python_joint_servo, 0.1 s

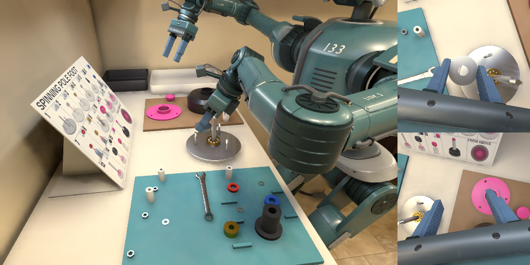R joints 133 71 -114 112 -79 72 15, 476 -300 266, 46 21 -86, 42 -91 0, 71. L joints 92 25 -88 123 -116 80 69, 409 -12 146, 44 -26 -86, -51 -86 0, 43. Torso joints 354. Base. Camera 517 580 477, -14 -85 -52, -99 16 0
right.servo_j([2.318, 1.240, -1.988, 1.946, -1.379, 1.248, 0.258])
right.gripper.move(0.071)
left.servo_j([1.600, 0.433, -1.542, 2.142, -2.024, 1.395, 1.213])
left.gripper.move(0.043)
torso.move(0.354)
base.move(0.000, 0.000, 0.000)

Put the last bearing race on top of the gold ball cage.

right.servo_j([2.307, 1.248, -1.997, 1.958, -1.393, 1.232, 0.261])
left.servo_j([1.616, 0.271, -1.515, 2.113, -2.014, 1.471, 1.322])
left.gripper.move(0.033)
torso.move(0.362)
